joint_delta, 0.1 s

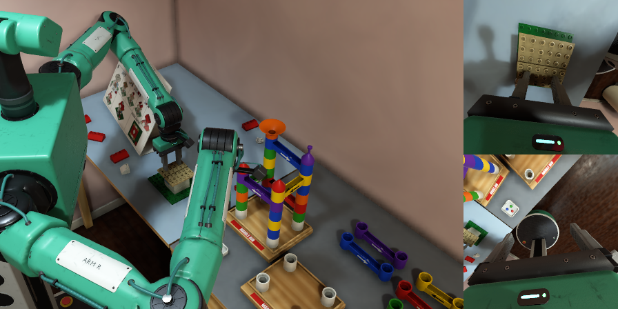R joints 96 39 -82 117 99 -98 79, 484 -130 368, 0 0 -100, 0 -100 0, 110. L joints 77 79 -112 131 63 -66 2, 354 362 93, 0 0 -100, -83 -55 0, 42. Torso joints 669. Base. Camera 436 -921 1234, 7 75 -65, 100 -8 2

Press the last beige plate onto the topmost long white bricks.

R500500500499500500500500 L491494497493491509503500 B500500500
